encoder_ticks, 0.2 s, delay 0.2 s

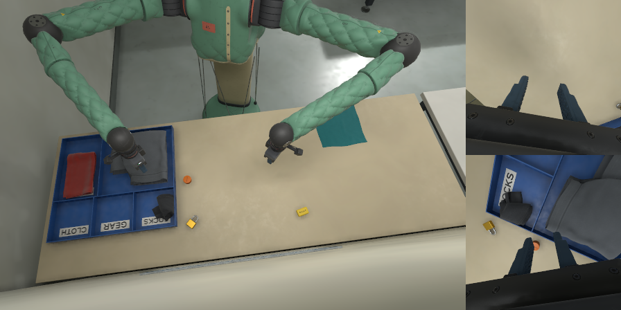R joints 109 41 -116 100 -84 68 -89, 843 -199 250, 14 4 -99, -57 -81 -11, 34. L joints 116 62 -123 117 -84 76 -66, 684 353 241, 0 0 -100, 90 -44 0, 50. Torso joints 718. Base. Camera 1101 279 1237, -36 -10 -93, -20 98 -2
3287,2516,725,3180,1091,2819,1037,34,3368,2753,648,3376,1094,2910,1299,50,718,0,0,2048

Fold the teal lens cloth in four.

3287,2517,725,3181,1090,2818,1036,34,3369,2752,649,3376,1094,2910,1301,50,718,-63,94,2182
